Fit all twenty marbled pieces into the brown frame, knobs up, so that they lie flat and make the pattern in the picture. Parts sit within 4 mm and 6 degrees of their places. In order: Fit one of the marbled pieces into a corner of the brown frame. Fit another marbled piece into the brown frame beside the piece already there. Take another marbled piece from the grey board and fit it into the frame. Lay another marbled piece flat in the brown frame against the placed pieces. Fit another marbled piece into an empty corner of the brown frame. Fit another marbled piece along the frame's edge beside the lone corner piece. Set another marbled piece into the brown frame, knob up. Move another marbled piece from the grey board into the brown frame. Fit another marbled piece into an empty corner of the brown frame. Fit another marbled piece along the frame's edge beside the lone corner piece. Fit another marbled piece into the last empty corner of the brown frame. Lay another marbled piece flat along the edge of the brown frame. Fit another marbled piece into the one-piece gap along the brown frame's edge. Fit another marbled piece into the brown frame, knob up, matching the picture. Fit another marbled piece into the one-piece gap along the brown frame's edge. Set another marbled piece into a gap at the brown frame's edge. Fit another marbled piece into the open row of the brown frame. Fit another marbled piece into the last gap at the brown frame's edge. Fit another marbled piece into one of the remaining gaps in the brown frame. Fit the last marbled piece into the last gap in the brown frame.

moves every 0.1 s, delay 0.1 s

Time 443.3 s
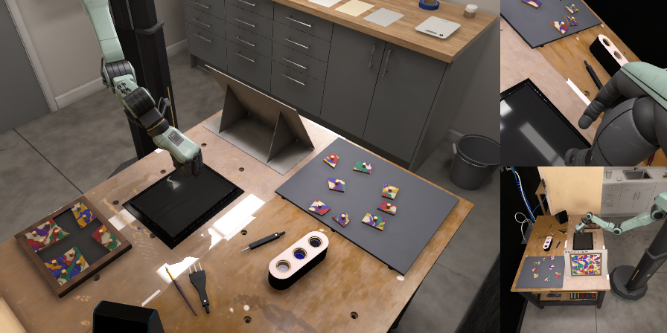C544 R453724474499600500589501454017t519531648i520581650m508553589r487549579e387691557

hold
hold
hold
B498500498
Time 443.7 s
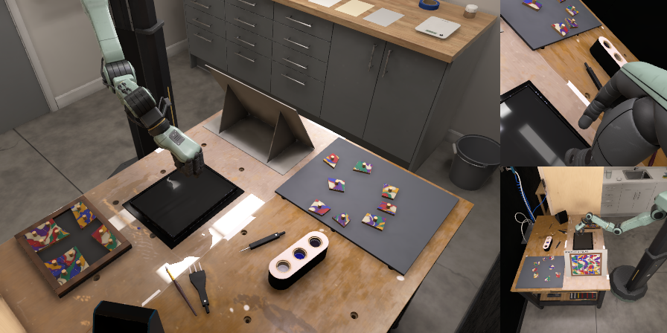C544 R453724474500600500589500454017t519531648i520581650m508553589r487549579e387691558

B496500495
B493500492
B489500490
R500499501 B486500487
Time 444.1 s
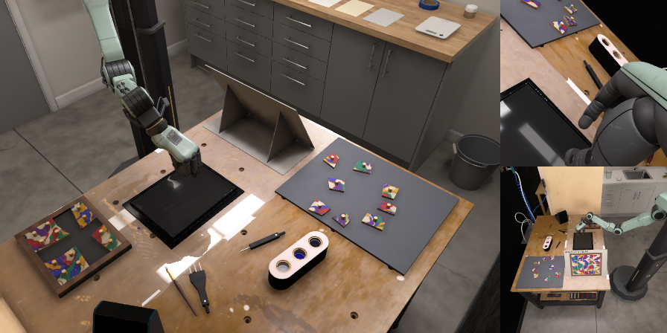C544 R450724475500600500588500452017t519531648i520581650m508553589r487549579e386691560

B483500483
B480500480
R499500500 B477500477
B474501474
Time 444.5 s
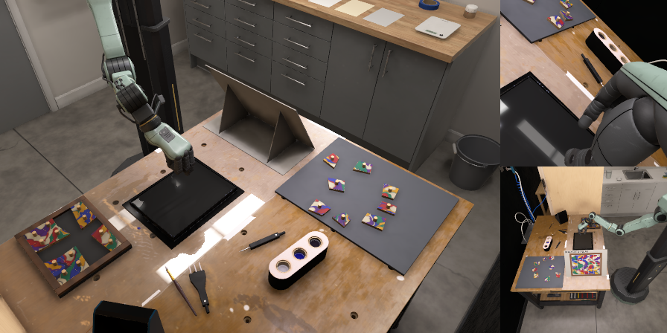C544 R443724478500600500585500447017t519531648i520581650m508553589r487549579e385691567

B471501471
B468501470
B465501467
B463501464
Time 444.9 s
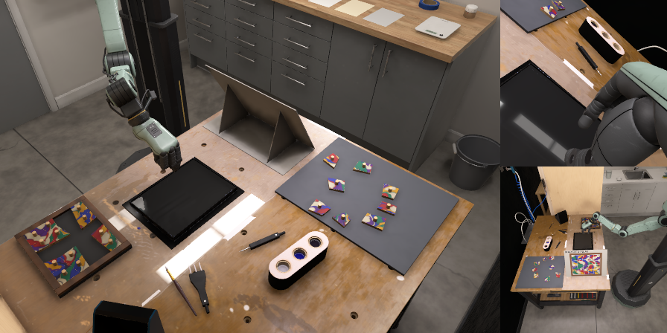C544 R433724484500600500579500439017t519531648i520581650m508553589r487549579e383691578

B461501461
B458502458
R499500500 B455502455
B453502455
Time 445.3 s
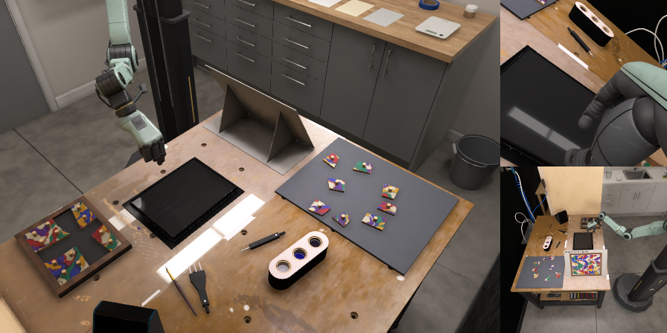C544 R419724493500600500570500429017t519531648i520581650m508553589r487549579e383691593

B451502453
B449502450
B447503447
B445503445
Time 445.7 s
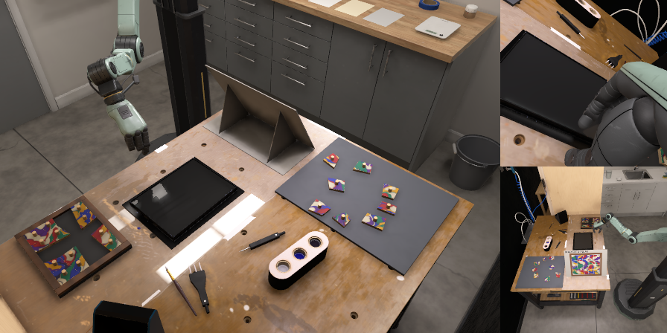C544 R405724506500600500558500419017t519531648i520581650m508553589r487549579e385691611

B444503445
B442503444
B440504442
B439504440
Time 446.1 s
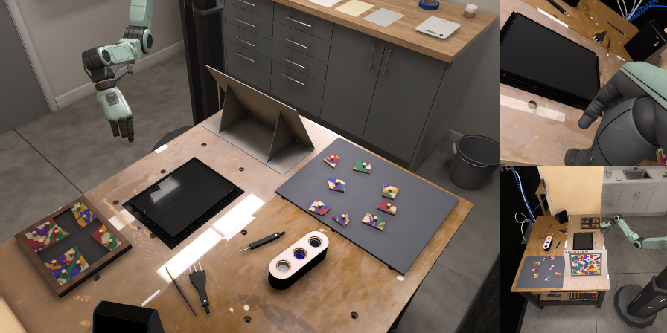C544 R392724524500600500543500409017t519531648i520581650m508553589r487549579e391691630

B438504440
R500500500 B437504439
B436504438
B435504437
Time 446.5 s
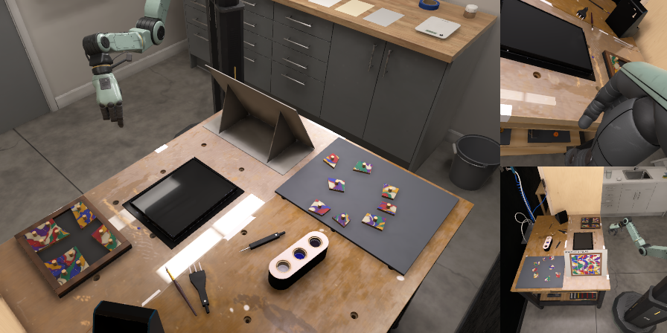C544 R381724546500600500524500403017t519531648i520581650m508553589r487549579e401691650

B435504436
B434504436
B434504436
B433505434
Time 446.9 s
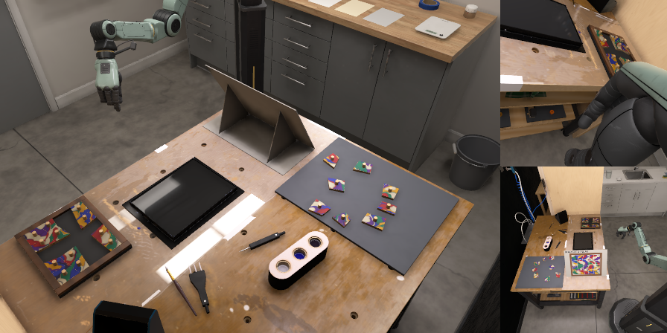C544 R376724571500600500504500400017t519531648i520581650m508553589r487549579e416691669

B434505434
B434505437
B434504437
B434504438
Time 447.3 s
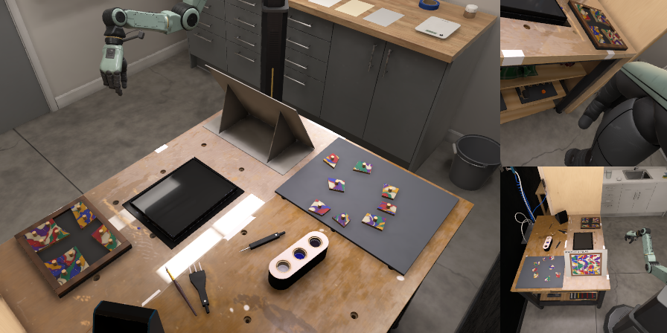C544 R374724596500600500483500401017t519531648i520581650m508553589r487549579e434691684

B435505437
B436505437
B437504440
B438504442
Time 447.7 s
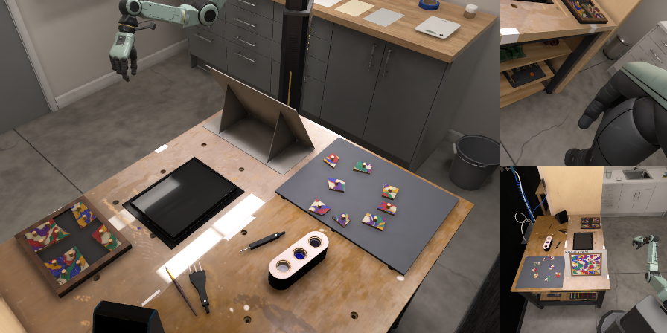C544 R378724621500600500463500407017t519531648i520581650m508553589r487549579e455691694

R500500499 B439504442
B440504444
B441503446
B443503448
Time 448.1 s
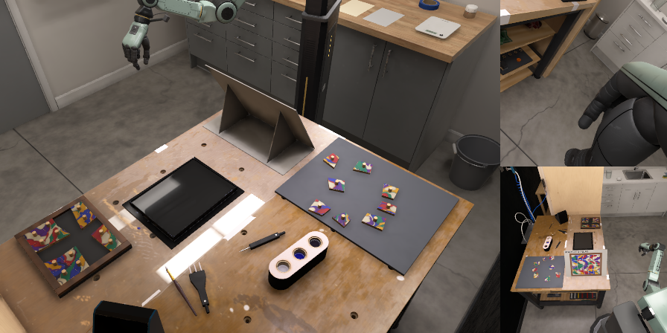C544 R387724643500600500447500415017t519531648i520581650m508553589r487549579e475691700

B445503448
B447503450
B449503452
B451502455
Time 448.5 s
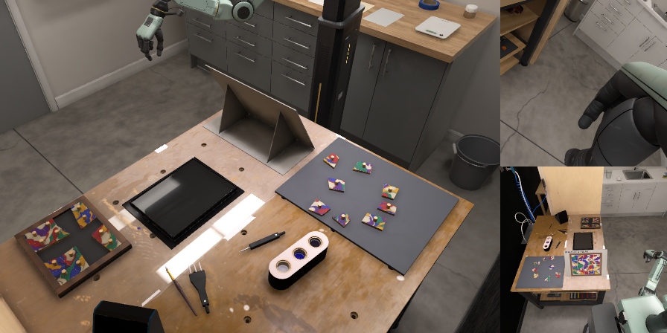C544 R397724661500600500433500426017t519531648i520581650m508553589r487549579e495691703

R500500499 B452502458
B455502458
B457502460
B460501464
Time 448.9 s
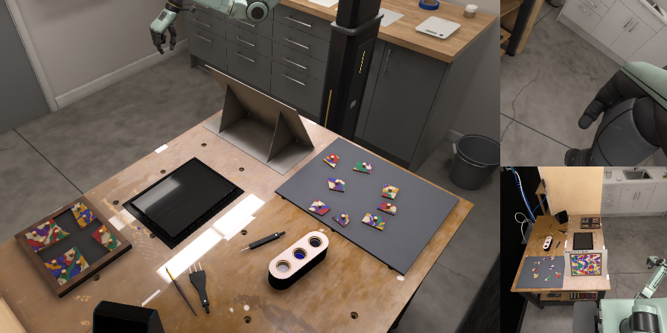C544 R409724674500600500423500436017t519531648i520581650m508553589r487549579e511691702

B463501467
B465501468
B467501470
B470501473
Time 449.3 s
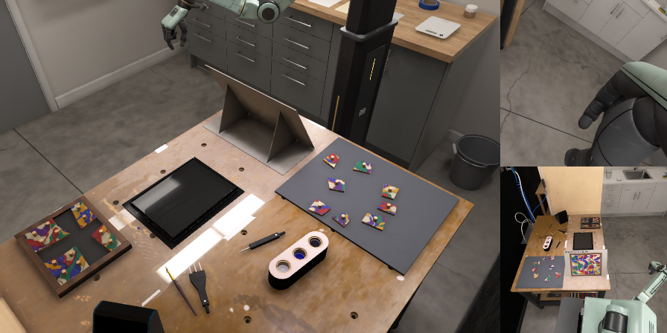C544 R419724682500600500417500445017t519531648i520581650m508553589r487549579e524691699

B473501476
B476500479
B479500482
R499501498 B482500483
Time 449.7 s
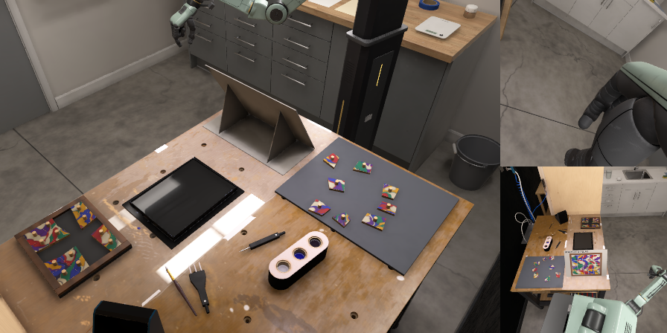C544 R426724687500600500413500451017t519531648i520581650m508553589r487549579e532691696

R500500499 B485500485
B488500488
B491500490
B495500493
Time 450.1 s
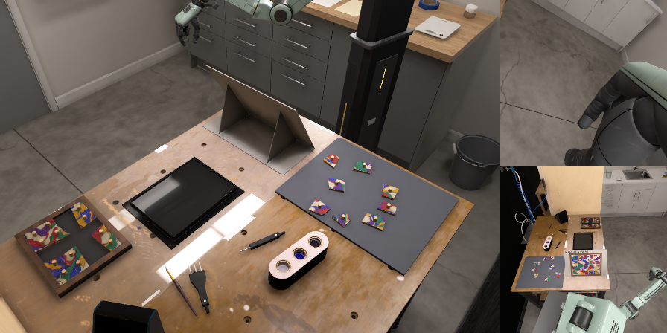C544 R430724689500600500411500454017t519531648i520581650m508553589r487549579e536691694

B498500495
hold
hold
hold
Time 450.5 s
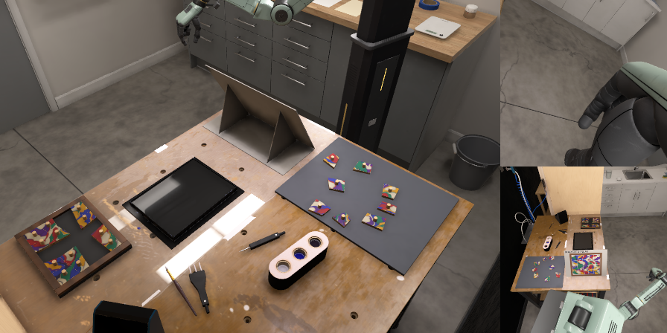C544 R430724690500600500411500455017t519531648i520581650m508553589r487549579e537691694

hold
hold
hold
B496500502
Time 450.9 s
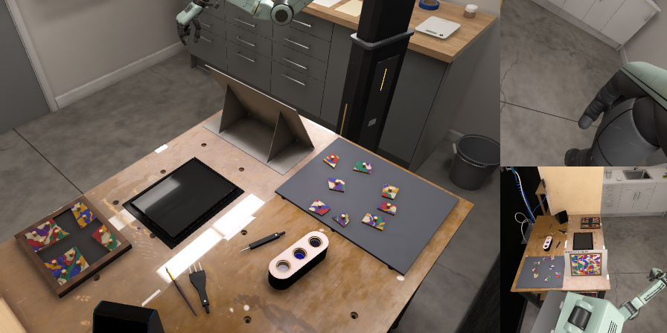C544 R431724690500600500411500455017t519531648i520581650m508553589r487549579e537691694

B486500507
B474500514
B463499522
R502498495 B455499527
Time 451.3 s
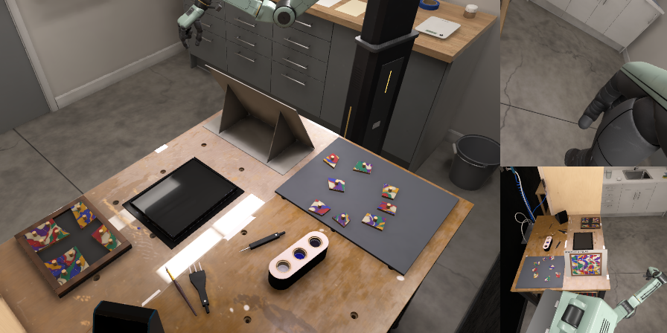C544 R435724676500600499412500452017t519531648i520581650m508553589r487549579e541691683

B450498527
B447498528
B447498526
B451499523
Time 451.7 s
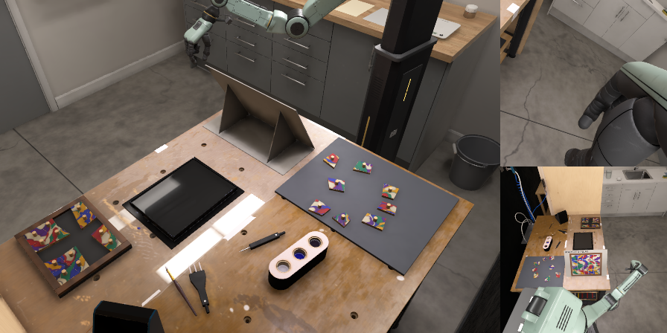C544 R449724640500600500417500445017t519531648i520581650m508553589r487549579e553691657

B458499520
B467499517
R499501503 B478499511
B489499504
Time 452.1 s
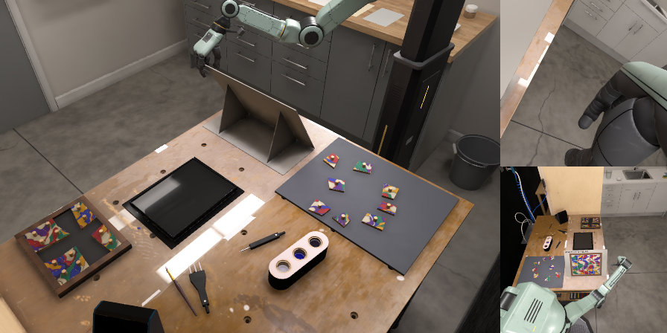C544 R459724618500600501420500440017t519531648i520581650m508553589r487549579e562691641

hold
hold
R499500501
hold
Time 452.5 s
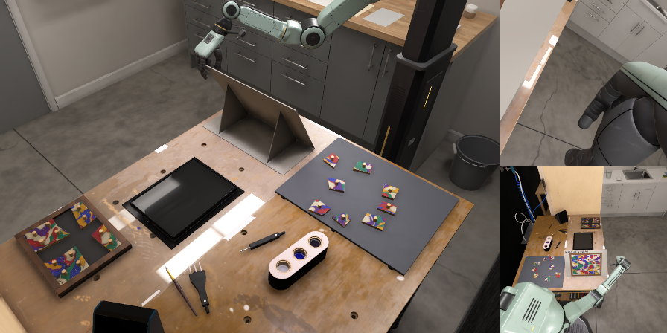C544 R459724618500600500420500440017t519531648i520581650m508553589r487549579e563691641

hold
hold
hold
R504489493500499500500 B500500500
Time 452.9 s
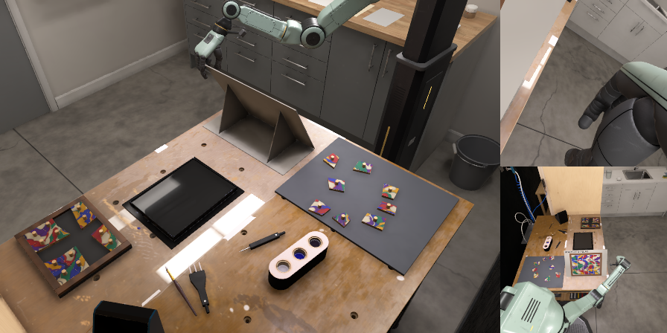C544 R459724618500600500420500440017t519531648i520581650m508553589r487549579e563691641

R510476484
R515464474500498500500
R519456467500496500500
R520453463500496499500
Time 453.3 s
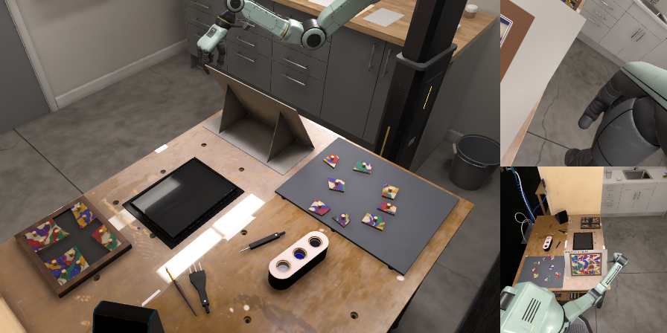C544 R465709608499600500422499438017t519531648i520581650m508553589r487549579e563691636

R520454461500496499500
R520456458500495499500
R521460455500495499500
R521464451500495499500
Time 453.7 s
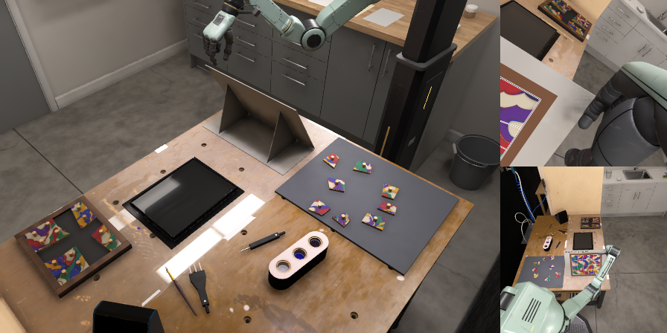C544 R474690589499600500426500433017t519531648i520581650m508553589r487549579e559686626

R521469448500494499500
R521476445500494499500
R522484443499494500500
R522492442499493500500
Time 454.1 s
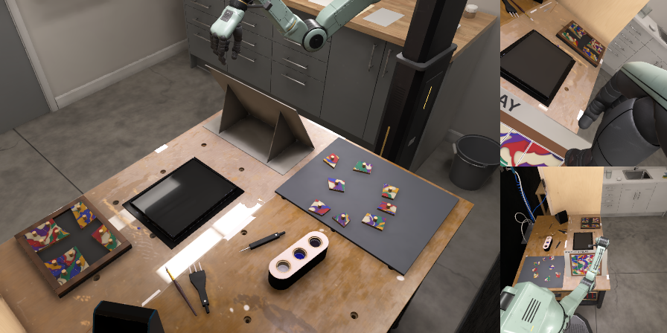C544 R484679565500600500432500426017t519531648i520581650m508553589r487549579e559681612

R522499442500493500500
R523507442500493500500
R524513443499493500500
R525517445499493500500
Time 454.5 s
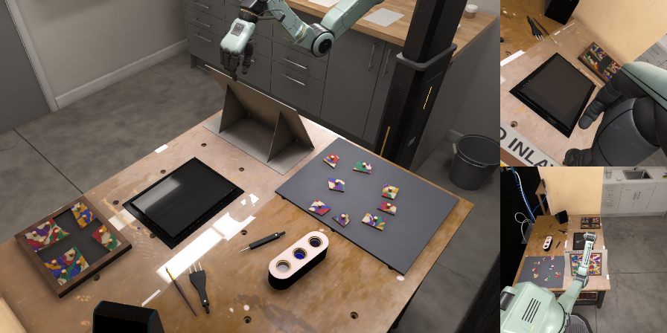C544 R494682538500600501441500419017t519531648i520581650m508553589r487549579e564680599

R526521447499493500500
R527525449499493500500
R528527450499494500500
R529528452499494501500
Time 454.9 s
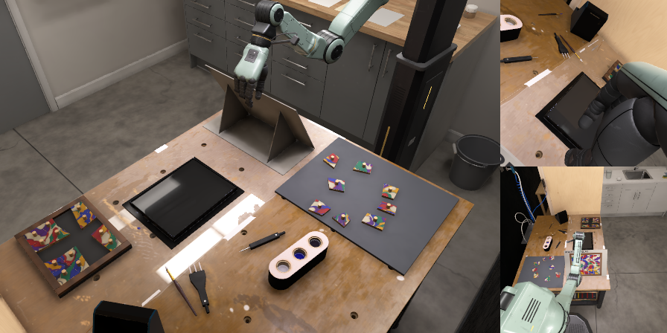C544 R506692515501600501450501414017t519531648i520581650m508553589r487549579e572681589

R530530454499493501500
R532532456499493500500
R533533458499494500500
R534534459499494501500
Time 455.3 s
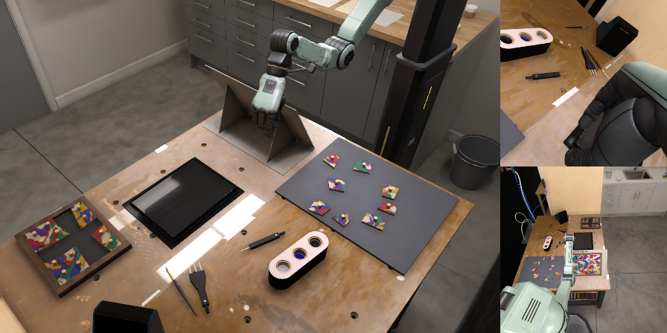C544 R520706495501600501459501409017t519531648i520581650m508553589r487549579e581683582

R535534461499494501500
R537535463499494500500
R538536464499493500500
R538536466499493500500
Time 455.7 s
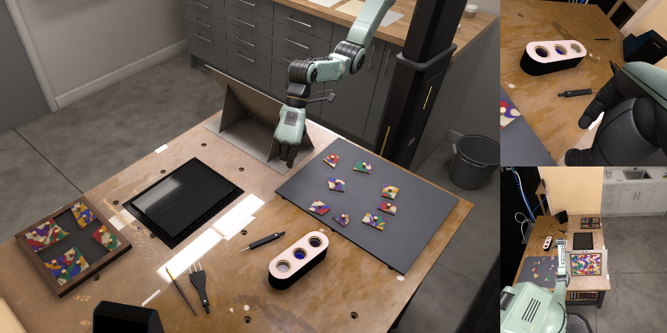C544 R537722477501600501468501405017t519531648i520581650m508553589r487549579e590684576

R538536468499494500500
R535535473498495501500
R530532479498496501500
R520528487499497500500
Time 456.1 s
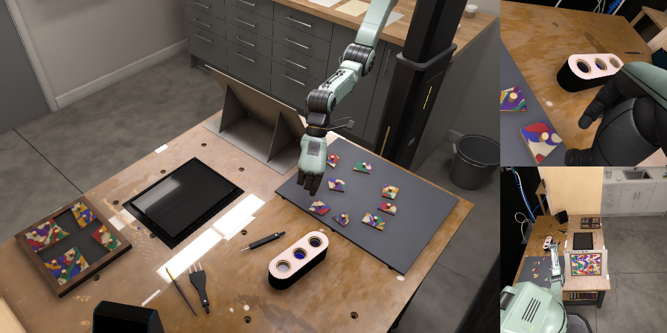C544 R553737465500600501476501403017t519531648i520581650m508553589r487549579e597683570

R510522493499498500500
R504513497
R501504500
hold
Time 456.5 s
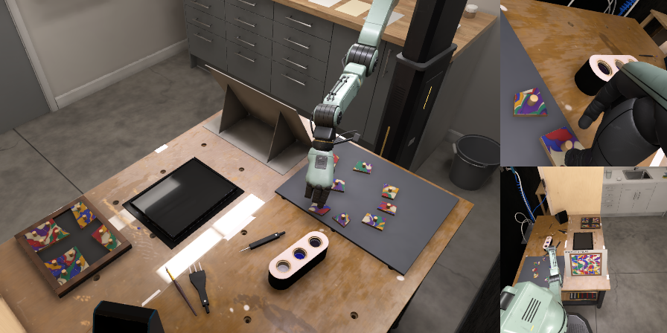C544 R556744463500600500478500402017t519531648i520581650m508553589r487549579e598682569

hold
R499506500t500501500i500498500
R499513500t500505500i500495500
R500513501
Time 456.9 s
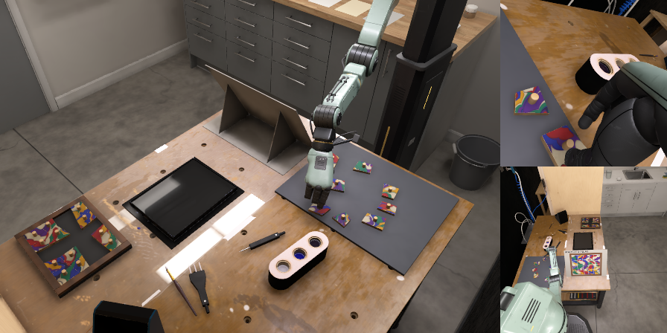C544 R556746463500600500478500402015t519532648i520579650m508553589r487549579e597682569

R500511501t500504500i500495500
R500508500t500504500i501495500
R500504500i501495500
Rt500503500i501495500
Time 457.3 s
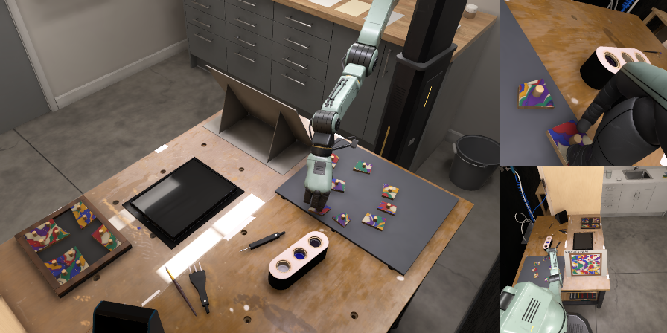C544 R556750463500600500478500402006t520537648i521573650m508553589r487549579e597681569

Rt500504500i500495500
R500500500t500504500i500495500
Rt500504500i501495500
Rt500501500i500498500
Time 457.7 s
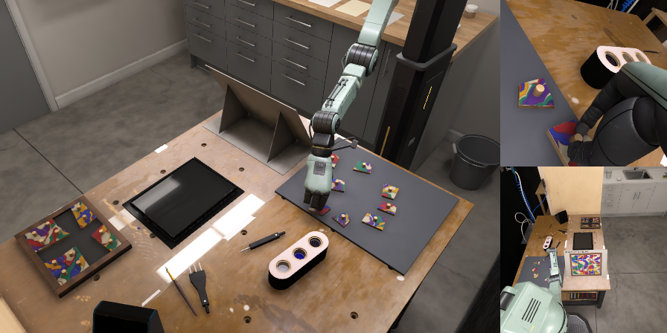C544 R555750463500600500478500402001t520540649i522568651m508553589r487549579e597681569

R500499500i500498499m500500499r500500499
R500495500m500500498r500500498
R500489500m500500497
R501481500t500502499r500500498
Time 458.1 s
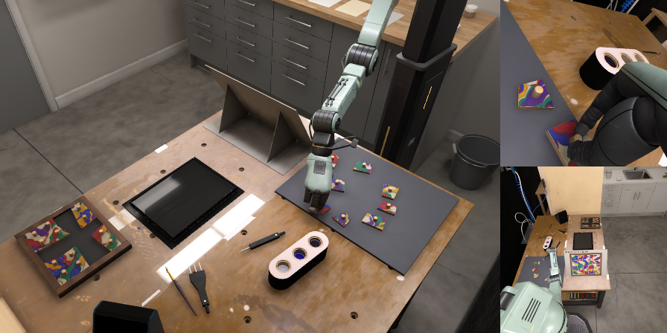C544 R555748463500600500478500402002t520540649i522568650m508553587r487549578e597682569

R501477501
R500484501
R500495500
hold
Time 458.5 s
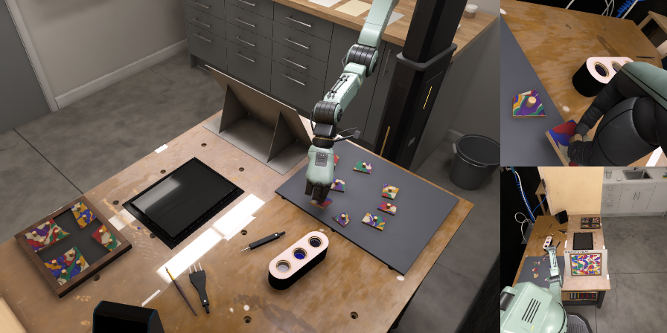C544 R556741463500600500478500402001t520540648i522568650m508553586r487549577e598683570

hold
R492493503500502500500
R483485507500504500500
R470480513500507500500
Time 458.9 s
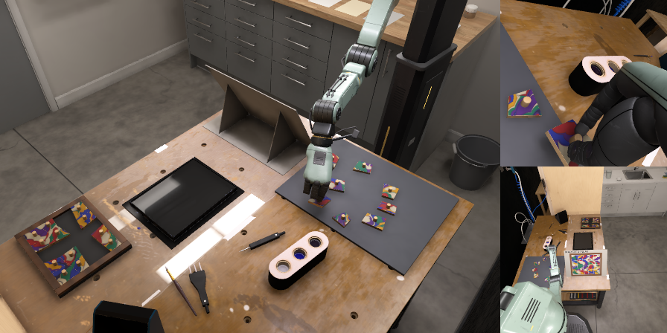C544 R552738464500600500475500403001t520540648i522568650m508553586r487549577e596682570

R459477518500510500500
R451474523500512500500
R446473527500514500500
R444473530501515500500
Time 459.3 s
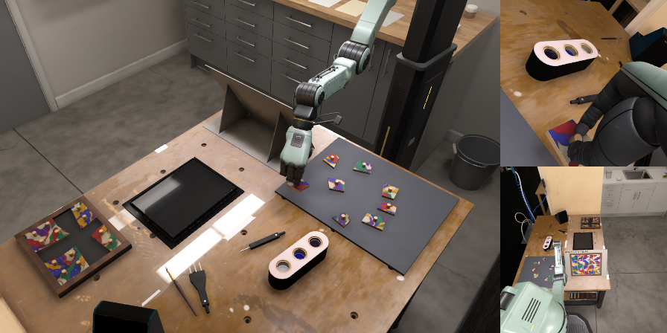C544 R531727474500600499458499409001t520540648i522568650m508553586r487549577e588681574

R444473532501515500500
R445474535500515500500
R447476538500514500500
R448476540501514501500
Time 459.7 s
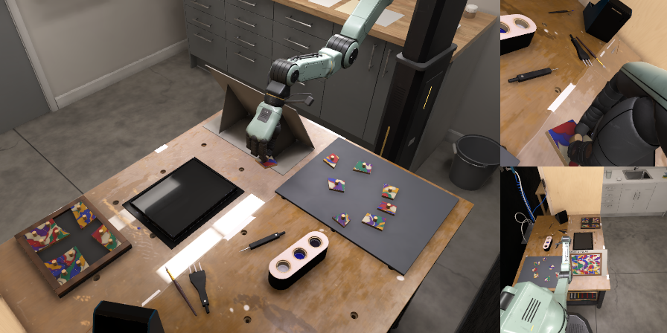C544 R506716490501600499438500421001t519540648i522568650m508553586r487549577e578677579

R450477542501514500500
R452478544500515500500
R453479546500515501500
R455481549501514501500
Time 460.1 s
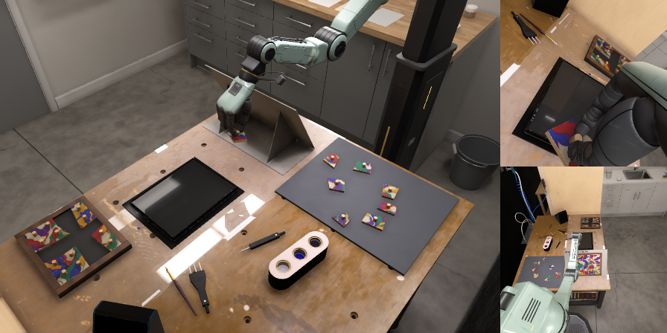C544 R484706510500600499422500438001t519540648i522568650m508553586r487549577e568673585

R457481550501514500500
R459483553501515500500
R461485555500515500500
R464486557500514501500
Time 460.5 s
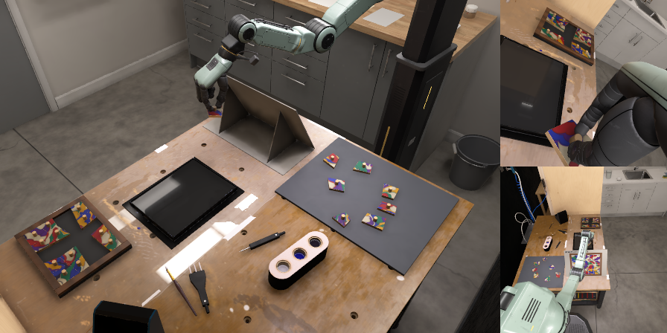C544 R465698533501600499410500457001t519540648i522568650m508553586r487549577e559669594

R466488559501514501500
R469491561501515500500
R472493563501515500500
R475496564501514500500
